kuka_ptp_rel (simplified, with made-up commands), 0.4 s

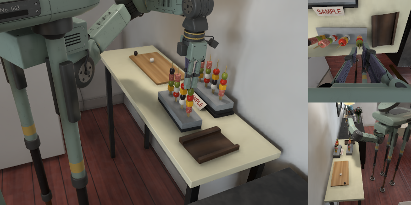R joints -14 113 69 117 60 97 -78, 464 -300 182, 0 0 -100, -52 -86 0, 16. Torso joints 596. Base. Camera -249 -710 598, 67 52 -53, 63 -78 4

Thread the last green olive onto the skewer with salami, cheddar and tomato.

PTP_REL {A1 -7.72, A2 3.54, A3 -12.57, A4 10.36, A5 -2.68, A6 -0.52, A7 -6.23}
GRIP(49.6)
